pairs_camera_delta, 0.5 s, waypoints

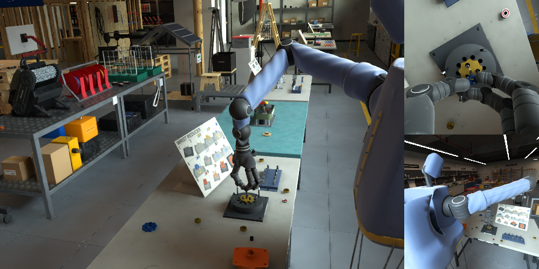R 188 236 1617, 10 94 32, 65 18 -74, 1, tips 0 -15 159, 15 17 161, -15 0 156. Base. Camera 871, -5 -94 -33

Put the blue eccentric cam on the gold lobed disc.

position x=+0 y=+5 z=+2 rotation rx=+0.0 ry=+0.2 rz=+0.0 grip=-1 thumb thumb_x=+0 thumb_y=+5 thumb_z=-2 index index_x=+0 index_y=-12 index_z=-6 middle middle_x=+0 middle_y=+3 middle_z=+3 | base forward=+0 left=+0 turn_left=+0.0
